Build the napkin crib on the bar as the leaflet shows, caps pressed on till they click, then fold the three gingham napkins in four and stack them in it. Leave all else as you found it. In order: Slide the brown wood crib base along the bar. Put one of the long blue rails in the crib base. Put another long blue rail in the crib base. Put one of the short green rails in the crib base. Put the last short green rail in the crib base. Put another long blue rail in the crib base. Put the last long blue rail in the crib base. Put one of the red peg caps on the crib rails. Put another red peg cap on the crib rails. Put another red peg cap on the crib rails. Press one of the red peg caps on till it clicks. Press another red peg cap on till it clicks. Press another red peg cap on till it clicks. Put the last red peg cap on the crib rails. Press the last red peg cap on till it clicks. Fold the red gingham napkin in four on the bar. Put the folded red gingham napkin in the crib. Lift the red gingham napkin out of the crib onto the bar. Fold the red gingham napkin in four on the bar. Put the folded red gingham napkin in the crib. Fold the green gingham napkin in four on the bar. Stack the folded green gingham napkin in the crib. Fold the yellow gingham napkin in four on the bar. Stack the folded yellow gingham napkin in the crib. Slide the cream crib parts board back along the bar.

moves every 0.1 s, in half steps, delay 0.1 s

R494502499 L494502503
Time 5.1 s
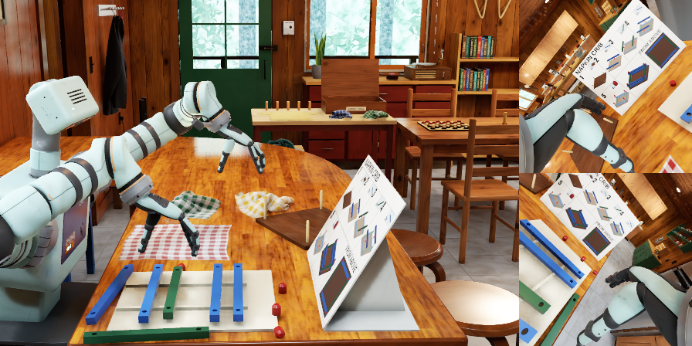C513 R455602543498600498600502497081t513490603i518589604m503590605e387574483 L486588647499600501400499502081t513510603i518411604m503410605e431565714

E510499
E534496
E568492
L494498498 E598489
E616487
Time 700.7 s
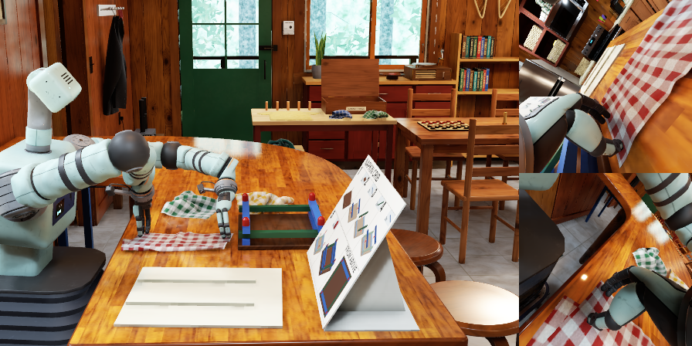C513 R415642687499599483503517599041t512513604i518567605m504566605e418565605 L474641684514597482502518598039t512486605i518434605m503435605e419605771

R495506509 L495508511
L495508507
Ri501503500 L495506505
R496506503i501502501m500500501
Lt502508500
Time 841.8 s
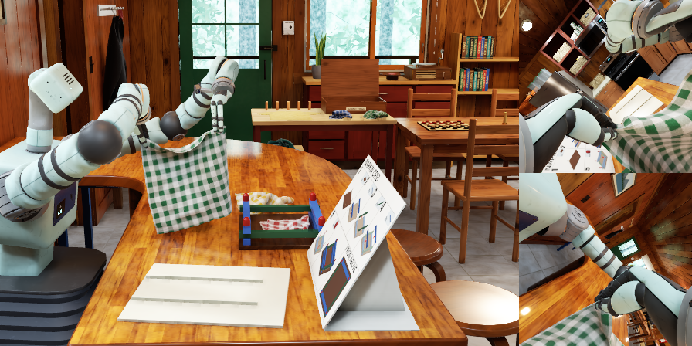C513 R418580693516594530479473594000t511535605i518539604m503538605e406556587 L469570691500596472500528596000t512469605i518461605m503462605e422579763

R488494498492512513500 L485516490509504495500
R486492498493512511500 L485516488509504495500
R486494500493512511500 L485516488509504495500
R488494500493512511500e512506514 L485516490508506497500
R490494501495510511500e515508512 L485514490508506497500
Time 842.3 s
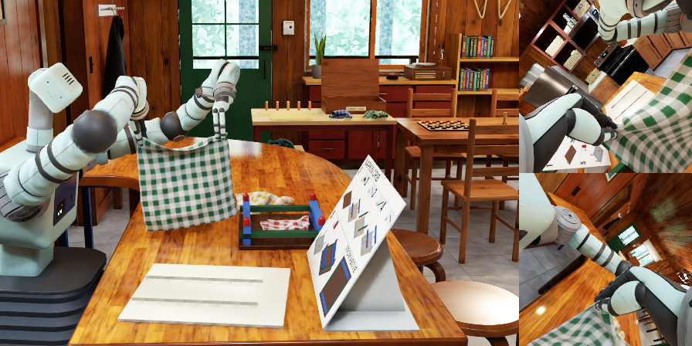C513 R416579692507597522493479597000t511535604i518539604m503538605e403551589 L470574691501598478499522598000t512469605i518461605m503462605e422579761

R490494501495510509500e519514512 L483510490507504495500
R490496501495508507500e521516513 L481508490505504495500
L481506492504506497500
R494498501500502502500 L483502492
hold
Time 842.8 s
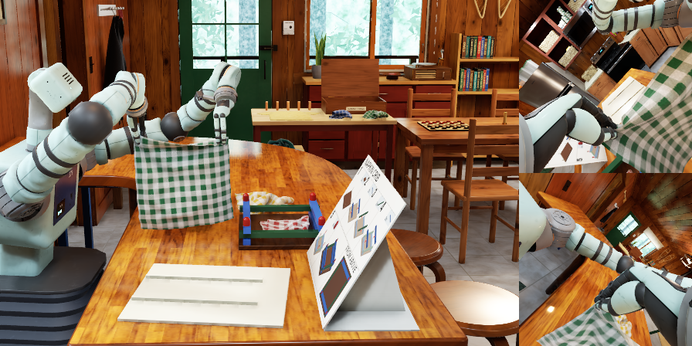C513 R414578692501599517502483599000t511536604i518538604m503538605e401547590 L471577691500598483500517598000t512469605i518461605m503462605e422579760

hold
hold
hold
hold
hold
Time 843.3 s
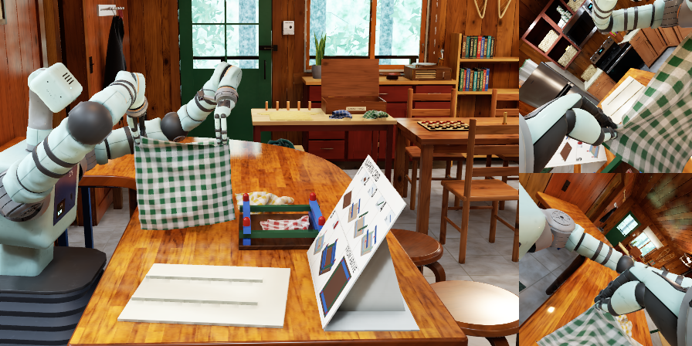C513 R414577692500599517503483598000t511536604i518538604m503538605e401547590 L471577691500599483500517599000t512469605i518461605m503462605e422579760

hold
hold
hold
R494498503
hold
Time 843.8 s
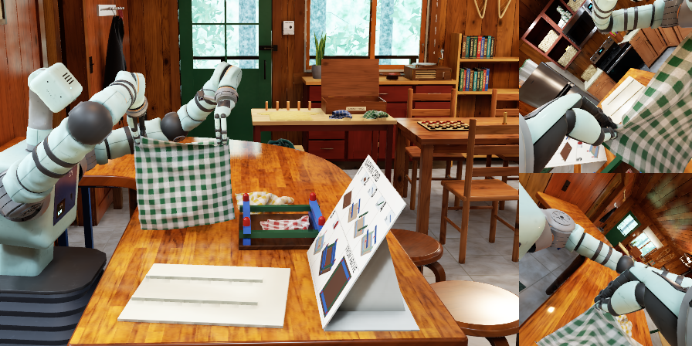C513 R414577692500599517503483598000t511536604i518538604m503538605e401547590 L471577691500599483500517599000t512469605i518461605m503462605e422579760

R494500501
hold
hold
hold
R493500493498500500500 L478500483
R492498487 L477500475505504495500
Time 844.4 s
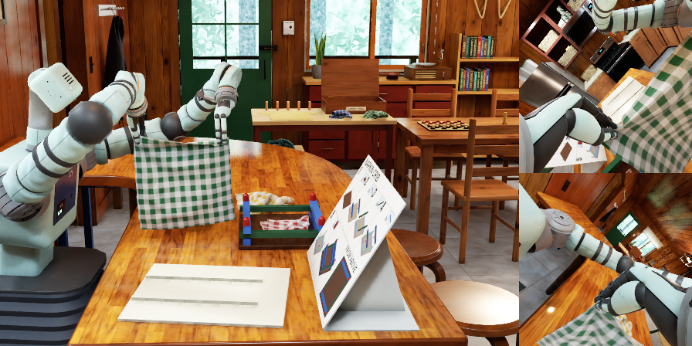C513 R414577692500599517503483599000t511536604i518538604m503538605e401547590 L471577690500598483500517598000t512469605i518461605m503462605e422579760

R491498479496500499500 L476498467507504495500
R490498470494500499500 L475498461506506497500
R490498468494500499500 L475498459506506497500
R490498470496500499500 L475498457507506495500
R490498470496500499500 L475498459507504495500
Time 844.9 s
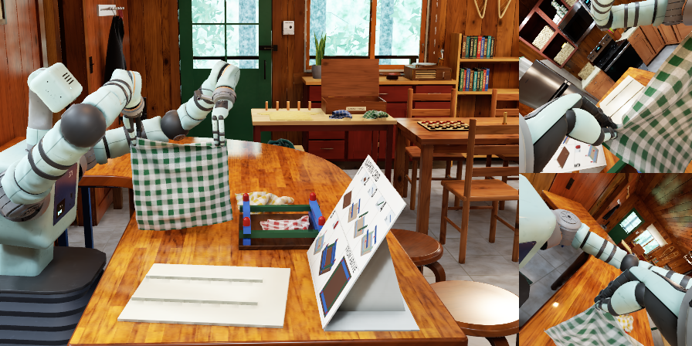C513 R413577684501599513503487599000t511536604i518538604m503538605e398548585 L470577683500599487500513599000t512469605i518461605m503461605e424577755

R492498471494500499500 L473500460
R490498470494500501500 L473500462504506497500
R489500472 L474502463504506497500
R489502472496500499500 L475500461505506495500
R492500471496500499500 L473500460505506495500
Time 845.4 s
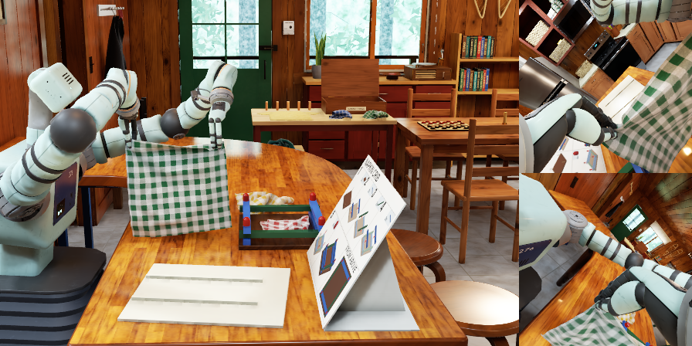C513 R412577676500600509503491600000t511536604i518538604m503538605e395549579 L469577674500600491500509600000t512469605i518461605m503461605e424575748

R490500470496500501500 L473502462505506495500
R489500472496500501500 L473502462505506495500
R491504475494500499500e509516493 L472506464507506495500
R493510479492500499500 L472512468508506497500
R491518491492500501500 L474520481508506497500
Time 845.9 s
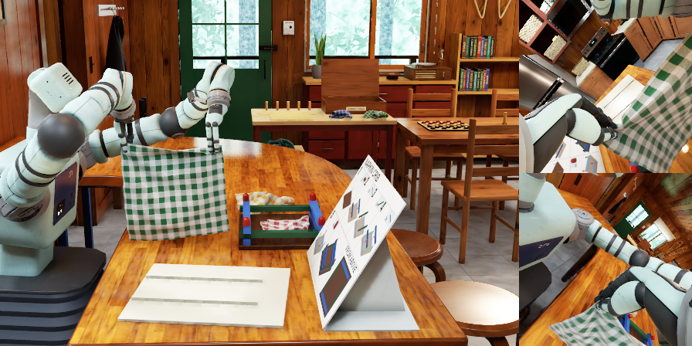C513 R410578667500600505503495600000t511536604i518538604m503538605e390551573 L467578665500600496500504600000t512469605i518461605m503461605e425573740

R493524505492500501500 L477526493509506495500
R498524518 L479526507
R497522526498500500500 L480524516
R495522528 L479522520
R495520528 L477520519
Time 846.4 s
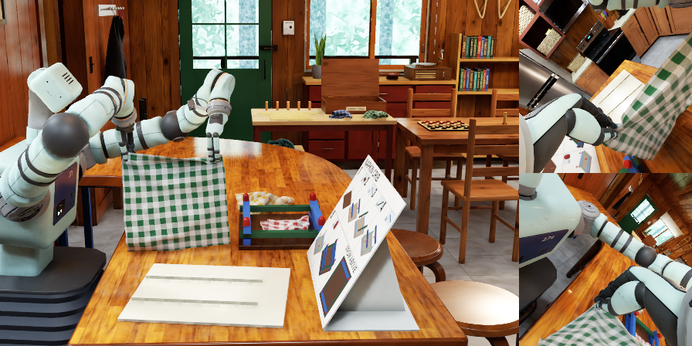C513 R411585669500600500503500600000t511536604i518539604m503538605e392551575 L468585667500600500499500600000t512469605i518461605m503461605e425575741

R495520528 L479520520
R495520528 L481518520
R495518528 L483518520500504498500
R495518528 L483518520
R495518528 L483518520
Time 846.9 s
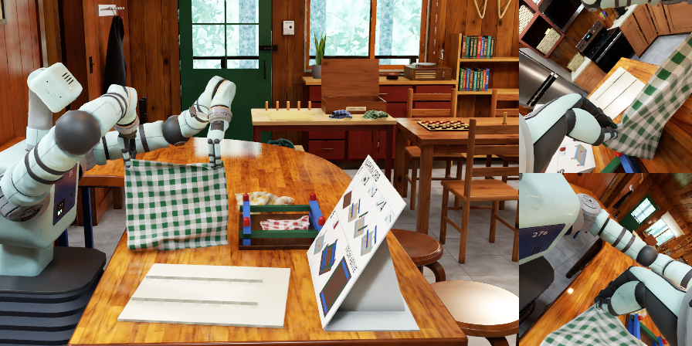C513 R410590676500600500503500600000t511536604i518539604m503538605e397550580 L468590674500600499499501600000t512469605i518461605m503461605e426580749

R495518528 L483520520
R494518530 L485518520
R496518530 L485518520
R496518528 L485516522
R495518528e533522528 L487516523
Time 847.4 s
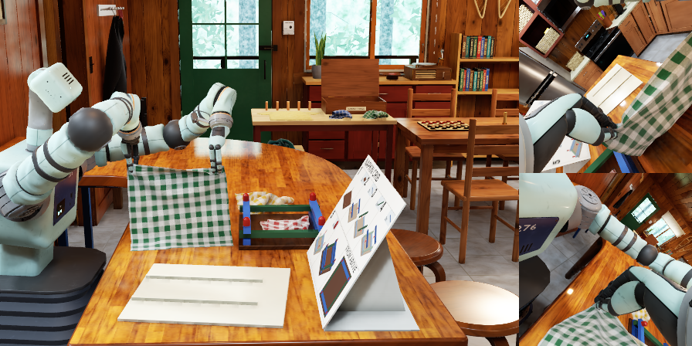C513 R411596683500600499503501600000t511536604i518539604m503538605e401550587 L468596682500600499499501600000t512469605i518461605m503461605e425585756

R494518530 L487516521500502498500
R494516530 L487516523
R494516530 L487516523
R495518528 L489516521
R495516524 L490514517
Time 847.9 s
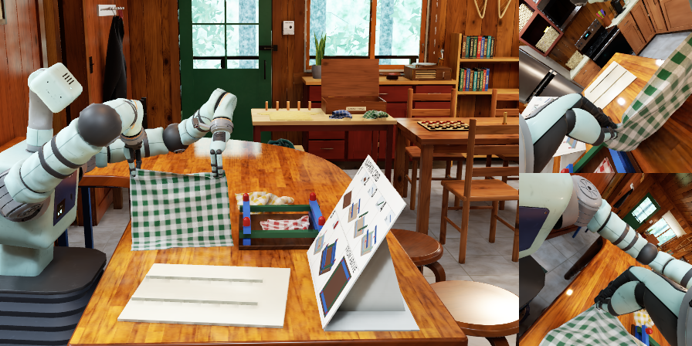C513 R411601691500600499503501600000t511536604i518539604m503538605e404549594 L468601689500600499499501600000t512469605i518461605m503461605e423589762

R496512520 L488512515
R494510515 L489508509
R493506511 L489504505
R493502505 L490502501
hold
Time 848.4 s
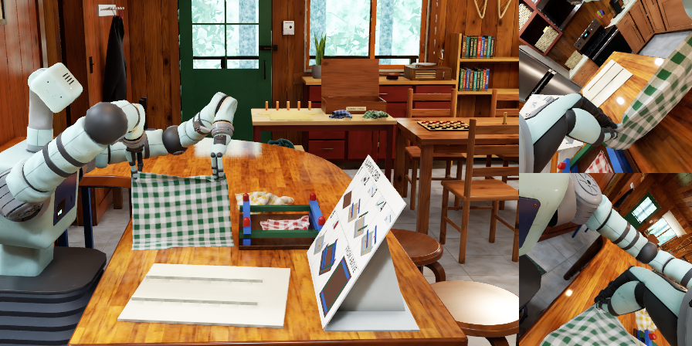C513 R411603695500600500503500600000t511536604i518539604m503538605e407549599 L468603693500600499499501600000t512469605i518461605m503461605e422591766

L489498495
hold
hold
R495504507 L492502501
R494510515 L491506509
R495514524 L492510517
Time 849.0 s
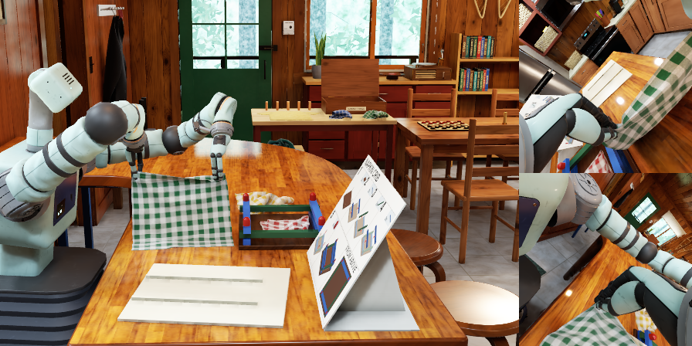C513 R411604695500600500503500600000t511536604i518539604m503538605e407549600 L468604693500600500499500600000t512469605i518461605m503461605e422592767

R496514528 L491514523
R494516530 L491516525
R495518528 L493514523
R495516528 L493516523
R495516528 L493514523
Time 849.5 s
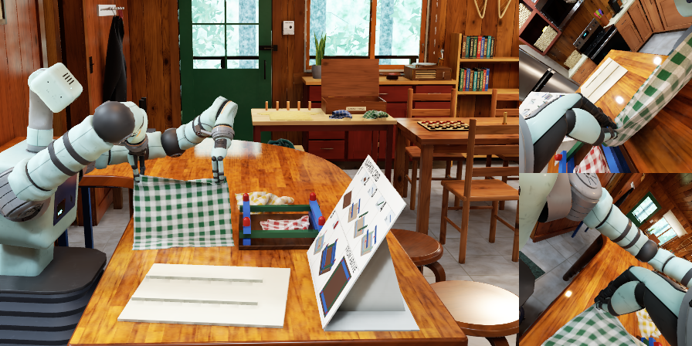C513 R411608702500600499503501600000t511536604i518539604m503538605e409550607 L468608700500600499499501600000t512469605i518461605m503461605e420595772

R495516528 L491514523502502500500
R495516528 L491514523
R495516528 L493514523
R495516528 L493514521
R493514523 L492512519
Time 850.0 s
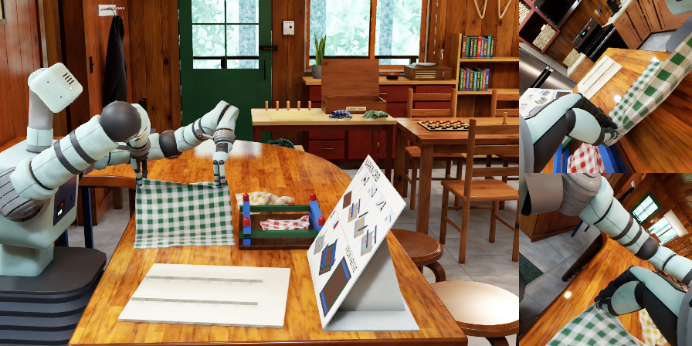C513 R411612710500600499503501600000t511536604i518539604m503538605e411551616 L469612708500600500500500600000t512469605i518461605m503461605e417597777

R494510519 L492508515
R494508513e523536509 L493506509
R495506509 L493504505
hold
hold
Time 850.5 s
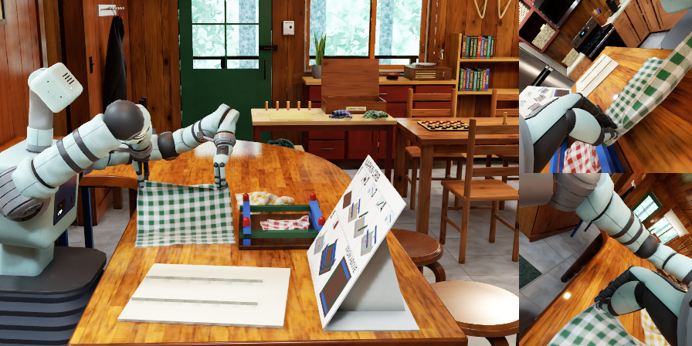C513 R411615715500600499503501600000t511536604i518539604m503538605e412551621 L469615713500600500500500600000t512469605i518461605m503461605e415599780

hold
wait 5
R494502497 L493498493
hold
hold
hold
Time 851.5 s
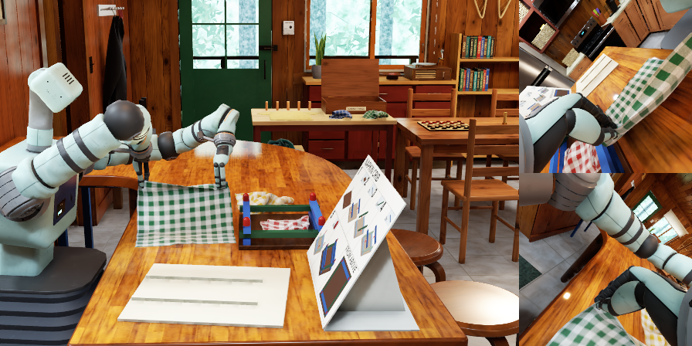C513 R412615715500600500503500600000t511536604i518539604m503538605e412551621 L469615713500600500500500600000t512469605i518461605m503461605e415599780

Le520500468
Le517480474
L493500495e513462479
Le511454479
Le513456473
